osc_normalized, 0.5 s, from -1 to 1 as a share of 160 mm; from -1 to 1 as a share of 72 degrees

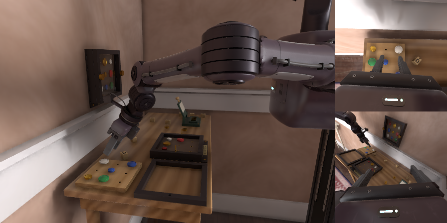R 334 -381 350, 80 48 -36, 59 -74 31, 110. L 667 148 90, 54 -4 -84, -8 -100 0, 39. Base. Camera 368 771 383, 17 -95 -25, -98 -17 0

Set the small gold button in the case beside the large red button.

[0.000, 0.002, 0.001, 0.000, 0.000, 0.000, -1.00, 0.277, 0.399, -0.204, -0.002, -0.002, 0.051, 0.28, 0.000, 0.000, 0.000]
